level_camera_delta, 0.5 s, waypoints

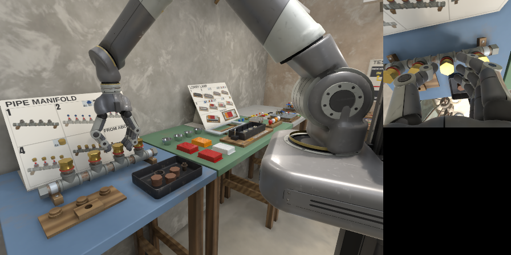R -257 238 639, 0 100 0, 83 0 56, 42, tips 0 -34 176, 30 29 178, 0 32 178, -30 29 178. Base. Camera 1199, 0 27 96, 100 1 0

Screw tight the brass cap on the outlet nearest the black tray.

R500499500499375500503t500499500i500503500m500501500r500503500 B500500500
